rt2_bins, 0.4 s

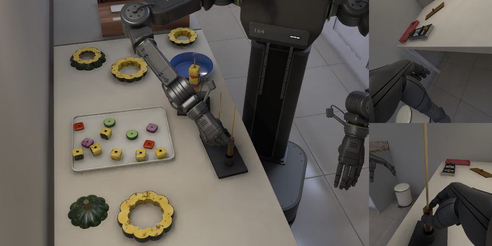R 503 -58 913, -26 62 -74, 88 47 8, 4, tips 14 30 104, 12 55 106, 5 38 54, -8 36 48, -18 34 44. L 502 260 886, 0 0 -100, -100 0 0, 81, tips 13 10 103, 18 -89 104, 3 -90 105, -11 -90 102, -24 -88 86. Base. Camera 1397 91 1850, -68 -22 -70, -31 95 0

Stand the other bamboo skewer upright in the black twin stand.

0 129 128 111 128 128 128 255 128 128 128 128 128 128 128 128 128 128 128 128 128 128 128 128 128 128 128 128 128 0 128 128 128 128 128 128 128 128 128 128 128 128 128 128 128 128 128 128
